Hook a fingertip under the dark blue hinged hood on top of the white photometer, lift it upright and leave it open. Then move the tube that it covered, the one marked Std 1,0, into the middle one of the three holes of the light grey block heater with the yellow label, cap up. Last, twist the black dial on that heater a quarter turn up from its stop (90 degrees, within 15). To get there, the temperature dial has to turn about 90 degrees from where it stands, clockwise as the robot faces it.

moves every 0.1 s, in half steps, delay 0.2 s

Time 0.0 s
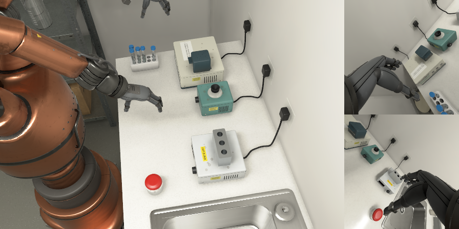C554 R466694399500600500599500515081t513490603i518589604m503590605r489590602e393592373 L470699515500600501401500485081t513510603i518411604m503411605r489410602e388602503

hold
R500504500 L500504500
R500518500e502518500 L500518500e500518500
R500536500e500536500 L500536500e500536500
R498550500e501548498 L498548500e502546500
R498552500e505548497 L500550500e504546499
R500548498e503544497 L500546498e502544500
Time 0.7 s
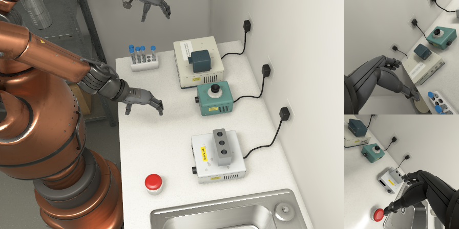C554 R466700399500600500599500515081t513490603i518589604m503590605r489590602e394596372 L470704515500600501401500485081t513510603i518411604m503411605r489410602e388606503

R500536498e496540501 L500536498e496540501
R500518500e489528505 L498520500e492528500
L498504500e494512500
R498498500
hold
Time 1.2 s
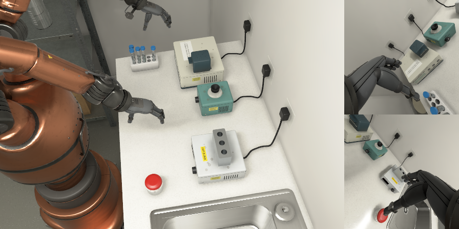C554 R466709399500600500599500515081t513490603i518589604m503590605r489590602e393607373 L470714515500600501401500485081t513510603i518411604m503411605r489410602e387618503

hold
hold
Lm500501500
Li498500500m500516499r500509501
Li496500500m500537488r500536496
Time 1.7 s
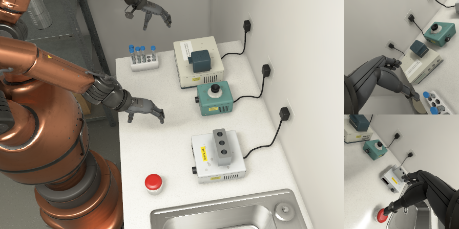C554 R466709399500600500599500515081t513490603i518589604m503590605r489590602e393607372 L470713515500600501401500485081t513510603i518411604m503411605r489410602e388617503

L500500500i496500500m501548468r502554473
Li497500500m502537463r502545457
Lm502517472r502523461
hold
Lm500502494r500501493
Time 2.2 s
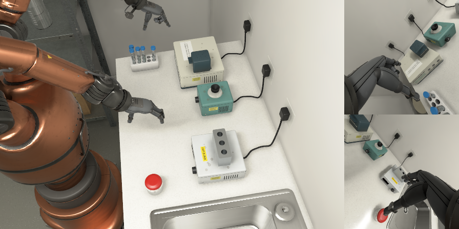C554 R466709399500600500599500515081t513490603i518589604m503590605r489590602e393607372 L470714515500600501401500485061t513510603i513411604m505463570r491467565e388617503

Lm500500496r500500496
Lr500499497
Ri501500500r500491501
Rm501500500r500464495 Lm500500499
Ri502500500m502500500r502446473
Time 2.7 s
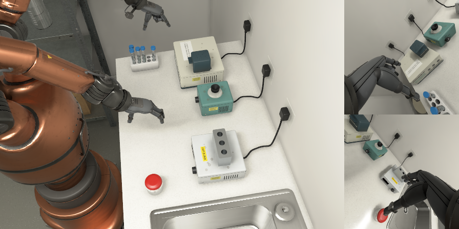C554 R466709399500600500599500515081t513490603i518589604m503590605r489588602e393607372 L470714515500600501401500485061t513511603i513411604m505463563r491467556e388617503

Rr502455456
Rr502478459
Rr501496477
hold
Rt500501500i500499500m500499500r500500497 Lt500499500i500501500
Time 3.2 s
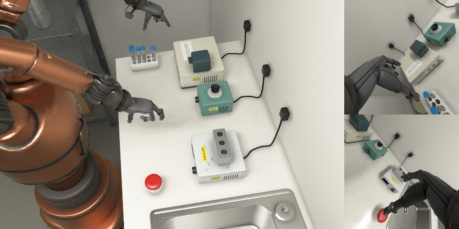C554 R466709399500600500599500515081t513489603i520589604m505590605r491533558e393607372 L470714515500600501401500485061t513511603i513411604m505463562r491466556e388617503

R503502495505502503500t500512501i500485501m500488500 L500502498498498499500t500488501i500511501
R505508488510504508500 L503504495495494495500i500513501
R512512482518506512500t500514501i500487500m500488500e515502535 L504508491489488490500t500493502i500507502r500500499
R515512480522510513500t500512500i500489500m500488500e521502557 L505512486484486487500t500483501i500517501m500500498r500500498
R514512476522512515500t500513500i500489500m500488500e524508547 L507514486484484486500t500496500i500504500m499500500r500500499
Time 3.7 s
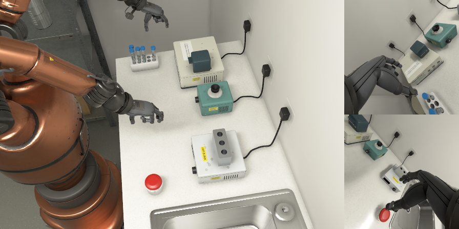C554 R467711397495600508599504512063t513501604i520574605m505578605r491533555e395607376 L471714513504600497402503481045t513500605i513422605m505463562r491466556e388618503

R515512471527512516500t500506500i500495500m500488500 L506518484481480484500t500501499i500500499m500500501
R516510467531514515500t500505500i500495500m500495500 L507518480479478481500t500503499i500496499m500500501r500500501
R518508465532516512500t500503500m500496500 L509518479479478481500t500495500i500508500
R516506465531518509500t500503500 L508518482479478481500t501479498i501522497m500500497r500499498
R516504467531520507500t500503500i500498500m500497500 L508520482477478481500t500495500i500505500m500500499r501500500
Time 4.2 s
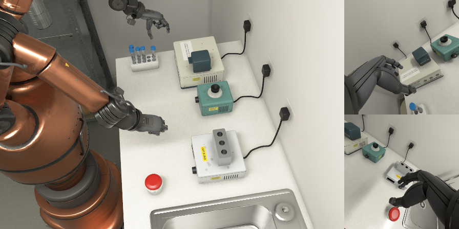C554 R471714390484593534599516503039t513513605i520564605m505565605r491533555e403612381 L474719508521596481408513462037t513495605i513428606m505463562r491466555e392620502

R516504467530522503500t501512498i500494499m500493498r500501498 L506520482477476481500t500505500i500491500m500500501
R516502467531524498500t500501500i500501500m501500500r500501500 L507520480477478481500m500500502r500500501
R516502465530524496500i500502500m500502500r500500501 L509520477479478481500t500507500
R514502467527526493500 L507520480479478481500
R513502470522528490500i500501500 L507520480479478481500
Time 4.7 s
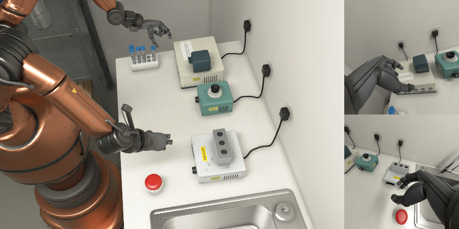C554 R476714382492579561597519488032t513518604i520562605m506562605r491534555e408617372 L477724502543585469422518441035t513493605i513428606m505463562r492466555e398625502

R513502470519528487500 L507522480479478481500
R513502470519530485500 L507522478477478481500
R513502470517530485500 L507520478477478481500
R511502470513530484500 L509520479479476481500
R512500474510532481500 L509522479479476481500
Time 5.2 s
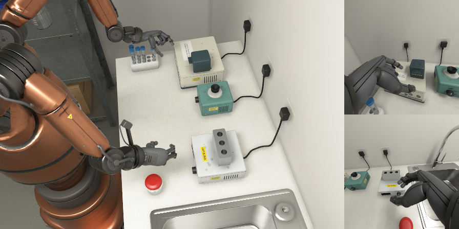C554 R481714374519565574593513465035t513516605i520563605m505563605r491534556e410620366 L480729496564568464439516422036t513494605i513427606m505463563r491466555e406634502

R512500474505532480500 L509524479479478481500
R510500475503532481500e518510514 L511524479479478481500e533548485
R510502475501534481500 L513526476477478481500
R513502476497534480500 L514532476477478481500
R513506476495532481500 L518538481479478483500
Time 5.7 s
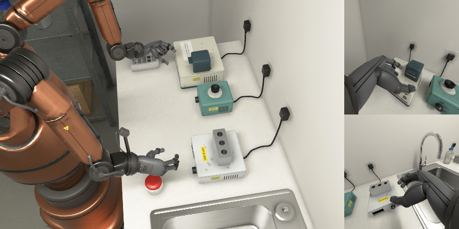C554 R485714367551555566580500439035t513516605i520563605m505563605r491534556e414623367 L483735490582547468459508409036t513494605i513427606m505463563r491466555e415647500

R511512479493532481500 L526544487486484487500
R512518481489532482500 L529550493492490492500
R512526481487532483500 L527546499495496495500
R512534481487532483500 L521536501
R512544481485532483500 L511520501
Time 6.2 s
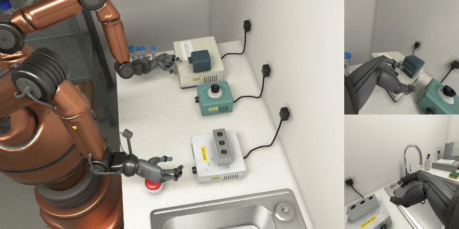C554 R489717361574549546560484421035t513516605i520563605m505563605r491534556e420628373 L489746488590535474472500404036t513494605i513427606m505463563r491466555e421661497

R512550481483532484500e550578541
R512558481482532486500
R513562484481530488500 L500498500
R512566482481530488500
R511564485481528490500
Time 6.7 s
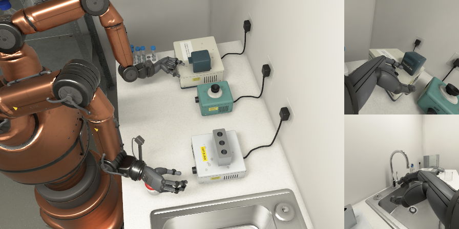C554 R493732355590541512529463412035t513516605i520563605m505563605r491534556e435652384 L492749488590534473472500404036t513494605i513427606m505463563r491466555e422667496

R505550488485522491500
R502532493490514494500
R501516496
hold
R500498500500500500500
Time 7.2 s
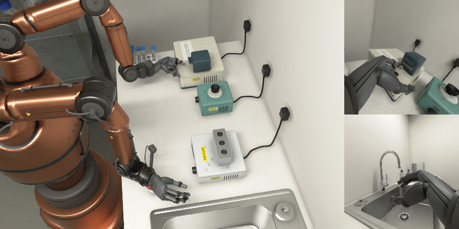C554 R495744351593536492511452413035t513516605i520563605m505563605r491534556e439669387 L492749488590534473472500404036t513494605i513427606m505463563r491466555e422667496

R500498500
L502498501
L515498502
L525496502
L529496501
L530490503500500502500
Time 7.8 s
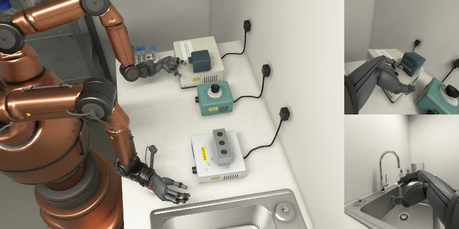C554 R495744351593536492511451413035t513516605i520563605m505563605r491534556e439669387 L495749488590534473472500404036t513494605i513427606m505463563r491466555e422667496

L525476502501500506500
L523460502503500512500
L525454502504500516500
L530456503507500519500
L534460504507500519500i499500500
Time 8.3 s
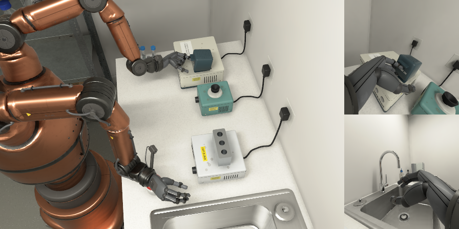C554 R495744351593536492511452413035t513516605i520563605m505563605r491534556e439669387 L502742489587541474472500404036t513494605i513427606m505463563r491466555e421660495

L536464505505500519500
L541470506505500519500
L545474507507500519500
L547480507507500519500
L547484505505500519500
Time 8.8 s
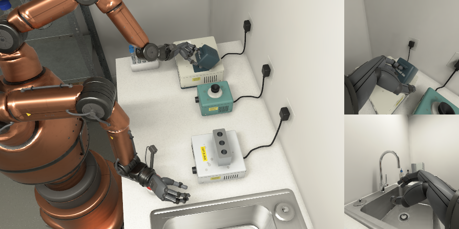C554 R495744351593536492511452413035t513516605i520563605m505563605r491534556e439669387 L512734491578558477472500404037t513494605i512427605m505463563r491466555e420652490

L545490505504500517500
L543494506506500515500i501500500
L536498505505500513500
L530502503503500512500
L525504502502500510500
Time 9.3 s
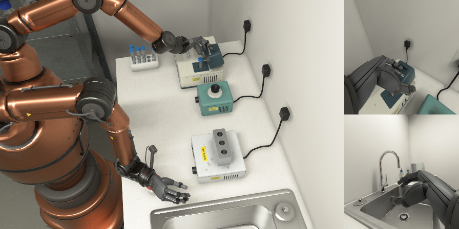C554 R495744351593536492511452413035t513516605i520563605m505563605r491534556e439669387 L524732493569570480472500404037t513494605i512427606m505463563r491466555e422656483

L521504503502500510500
L513502503
hold
hold
hold
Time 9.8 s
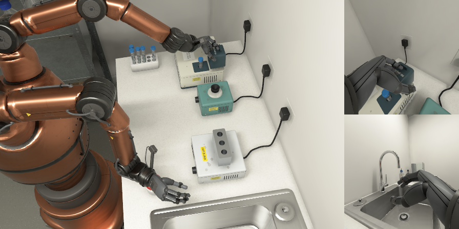C554 R495744351593536492511452413035t513516605i520563605m505563605r491534556e439669387 L528733493564574481472500404036t513494605i512428605m505463563r491466555e424661483

L500500500
hold
Li501498500
hold
L496496501t499495500i500506500
L480488501500502498500t499500500i500501500
L460482504499502496500t500491499i500511499m500500499r500500499e485444498
L439490520498504490500t502477496i502522496m500500497r500500497e479438514
L428504533496506484500t500496500i500505500m501500500r500500501
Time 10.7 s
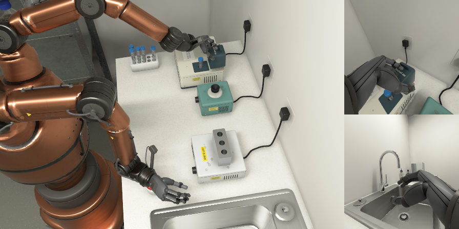C554 R496744351593536492511452413035t513516605i520563605m505563605r491534556e439669387 L526731493565574480471500404033t512492605i513431606m505463563r491466555e423659483

L425514540493506481500t500501500i500499500m500500501
L430518534493508479500t499506501
L443524527491508473500
L461534518488506470500t500499500
L483544506488504470500
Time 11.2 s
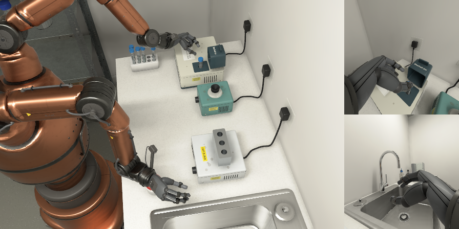C554 R495744351593536492511451413035t513516605i520563605m505563605r491534556e439669387 L506734502576559473466501406022t513485604i513438605m505463562r491466556e416649499

L504546499489502472500
L515540494490502478500
L520530491494500485500
L524518490498500492500
L526510489
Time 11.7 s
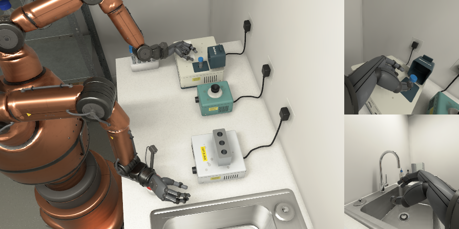C554 R495744351593536492511451413035t513516605i520563605m505563605r491534556e439669387 L507744501586539467464500407021t513484604i513438605m505463562r491466556e418665506

L524506490
L520504491
L511502495
hold
hold
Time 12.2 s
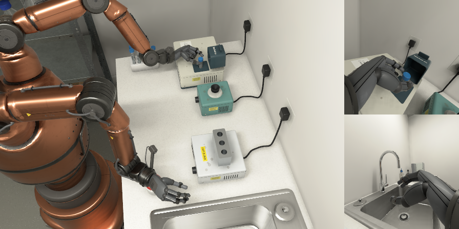C554 R495744351593536492511452413035t513516605i520563605m505563605r491534556e439669387 L513746499586538467464501407021t513484604i513438605m505463562r491466556e420670503

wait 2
L500498498t500495500i500503500
L497496497
L497496497
Lt500496500i500503500
Lt500497500
L500498500t500497500i500503500
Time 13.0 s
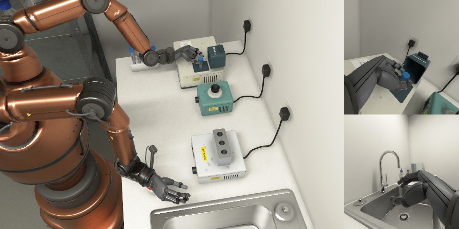C554 R495744351593536492511452413035t513516605i520563605m505563605r491534556e439669387 L512746499586538467464501407014t513478604i513441605m505463562r491466556e420670503

Lt500496500
Li500503500
Lt500496500
Lt500499500i500499500
Lt500495498i500503499m500500498r500500498
Li500504499m500500497
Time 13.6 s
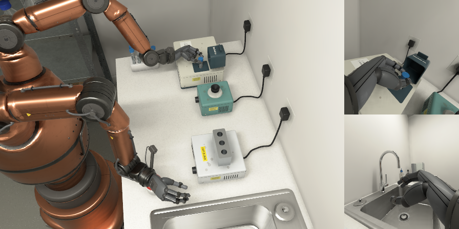C554 R495744351593536492511452413035t513516605i520563605m505563605r491534556e439669387 L513746499586538467464501407009t513475605i513443605m505463562r491466556e420670503

Lt500496499i500505499r500500497
Li500505499m500500497
Lm500500497r500500498
Lr500500498
Lm500500498r500500498
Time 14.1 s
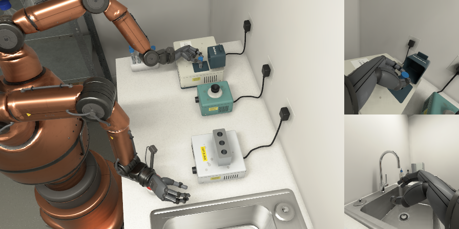C554 R495744351593536492511452413035t513516605i520563605m505563605r491534556e439669387 L513746499586538467464501407008t513474604i513444605m505463559r491466553e420670503

L500496500
L498474500t501495499m500500499r500499498
L498448499
L500424498
L500412498
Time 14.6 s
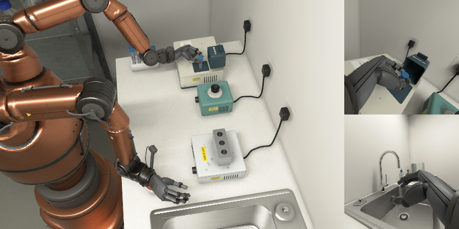C554 R495744351593536492511452413035t513516605i520563605m505563605r491534556e439669387 L513742499586538467464501407008t513474604i513444605m505463556r491465550e419665503

L500408498
L500408494
L502414475498504500500
L504424451500506500500
L509448423500508500500
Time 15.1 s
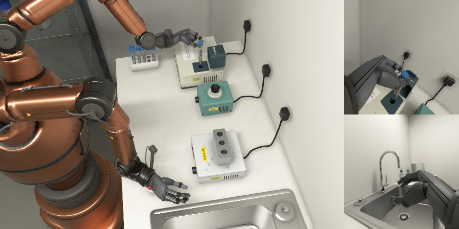C554 R495744351593536492511451413035t513516605i520563605m505563605r491534556e439669387 L513719498586538466464501407008t513474604i513444605m505463556r491465549e413646502

L513474404500510500500
L515492395500512500500t499496499
L514498393500512500500
L514500391500512500500
L514498391500512498500
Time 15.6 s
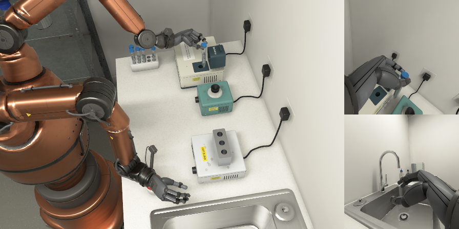C554 R495744351593536492511452413035t513516605i520563605m505563605r491534556e439669387 L516710477583538460456500410008t513474604i513444605m505463556r491465549e414642494

L514500391500510498500
L514500391500510500500
L514498393500512500500
L514498393500512500500
L512500394500512500500
